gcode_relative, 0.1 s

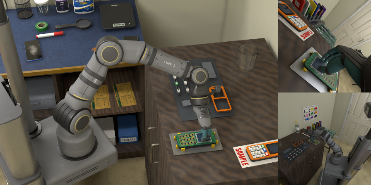R 442 -254 43, 0 0 -100, -41 -91 0, 19, tips 13 24 104, 18 55 105, 3 56 105. Base. Camera -300 -1044 1305, 37 61 -70, 85 -53 -1

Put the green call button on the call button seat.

G91 G1 X0.1 Y0.2 Z4.6 A0.0 B0.0 C0.0 S24.5
